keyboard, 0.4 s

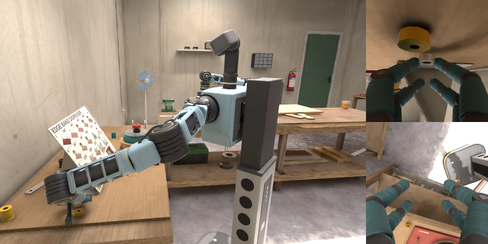R 143 297 1429, 0 100 0, 51 0 -86, 50, tips 19 -33 131, 19 33 131, -19 32 131, -19 -33 131. L -362 454 672, -22 62 76, -96 0 -28, 19, tips 19 17 131, 19 -18 131, -19 -11 129, -19 12 129. Base. Camera 1322, 0 26 97, 100 -2 0

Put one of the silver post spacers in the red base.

R> x1 L> d26 r77 w15 x15 index 0 2 -1 middle 0 2 0 ring 0 -2 0
